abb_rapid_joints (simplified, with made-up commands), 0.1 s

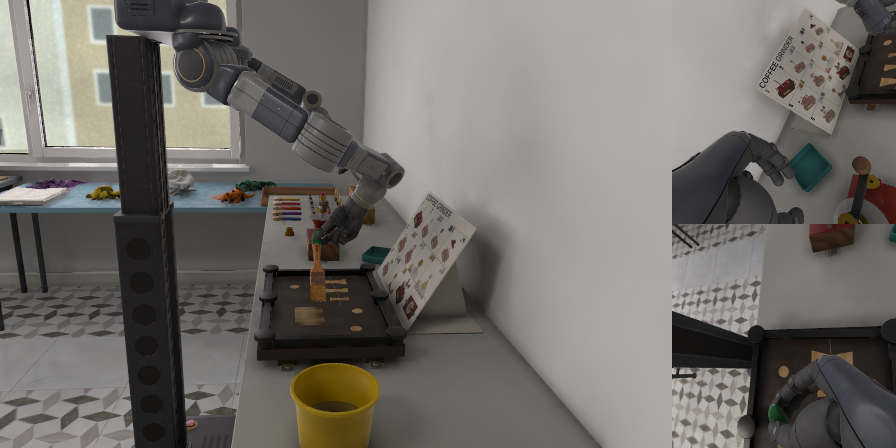R joints 26 62 -101 69 97 -92 -12, 322 -115 190, -75 -44 -48, 1 73 -69, 4, tips 16 36 124, 23 55 126, 7 54 125, -10 43 56, -22 42 51. L joints 87 98 -117 103 123 -32 -48, 410 341 290, 0 0 -100, -76 64 0, 30, tips 15 -24 124, 24 -69 126, 6 -69 125, -10 -40 66, -22 -39 60. Torso joints 768. Base. Camera 239 -1315 555, 10 96 -26, 99 -10 2
T_ROB_R: MoveAbsJ [26.0,61.9,-100.7,68.5,96.7,-92.5,-12.0], v10, fine, tool0;
T_ROB_R: g_MoveTo 3.8;
T_ROB_R: Set_thumb [15.8,35.8,124.0];
T_ROB_R: Set_index [23.3,54.8,125.6];
T_ROB_R: Set_middle [7.1,54.4,125.2];
T_ROB_R: Set_ring [-10.3,42.8,56.2];
T_ROB_R: Set_little [-21.9,41.5,50.7];
T_ROB_L: MoveAbsJ [86.8,98.1,-116.9,103.2,122.6,-31.7,-48.0], v10, fine, tool0;
T_ROB_L: g_MoveTo 30.2;
T_ROB_L: Set_thumb [15.2,-24.2,124.3];
T_ROB_L: Set_index [23.6,-69.4,125.6];
T_ROB_L: Set_middle [6.4,-69.5,125.3];
T_ROB_L: Set_ring [-10.0,-40.1,65.8];
T_ROB_L: Set_little [-21.5,-38.9,59.5];
Set_torso [768.5];
Set_base [0.0,0.0,0.0];

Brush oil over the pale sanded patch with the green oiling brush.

T_ROB_R: MoveAbsJ [32.9,62.9,-103.0,66.5,95.7,-94.4,-20.0], v400, fine, tool0;
T_ROB_R: g_MoveTo 0.0;
T_ROB_R: Set_thumb [15.8,56.8,116.0];
T_ROB_R: Set_index [22.3,44.8,121.6];
T_ROB_R: Set_middle [5.5,42.6,118.8];
T_ROB_R: Set_ring [-10.6,42.3,55.9];
T_ROB_R: Set_little [-21.5,41.5,50.6];
T_ROB_L: MoveAbsJ [86.9,98.0,-116.7,102.9,122.8,-32.0,-48.3], v20, fine, tool0;
T_ROB_L: g_MoveTo 30.5;
T_ROB_L: Set_thumb [15.1,-23.8,124.5];
T_ROB_L: Set_index [23.6,-69.3,125.6];
T_ROB_L: Set_middle [6.5,-70.1,125.6];
T_ROB_L: Set_ring [-10.0,-40.1,66.2];
T_ROB_L: Set_little [-21.2,-39.3,59.4];
